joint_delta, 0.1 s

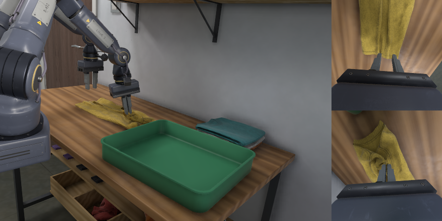R joints -57 64 -54 99 36 37 99, 499 -64 56, 18 -6 -98, -94 27 -19, 4. L joints 10 34 17 101 -37 53 -50, 470 205 102, 1 0 -100, -98 -19 0, 30. Torso joints 507. Base. Camera -84 -913 392, 65 70 -30, 75 -66 8

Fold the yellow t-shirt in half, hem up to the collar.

R527487508492492499465498 B500500500
